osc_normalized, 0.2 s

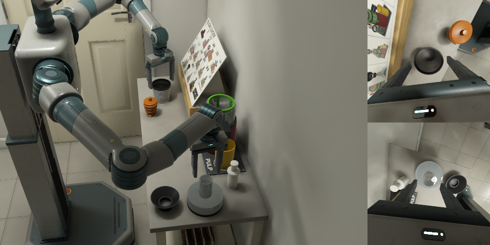R 587 -385 177, 0 0 -100, -99 -13 0, 78. L 489 330 112, 0 0 -100, -89 -46 0, 121. Base. Camera 354 -1388 1242, 11 77 -63, 99 -14 0

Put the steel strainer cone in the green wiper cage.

[0.000, 0.000, 0.000, 0.000, 0.000, 0.000, -0.22, 0.000, 0.000, 0.000, 0.000, 0.000, 0.000, -0.89, 0.000, 0.000, 0.000]
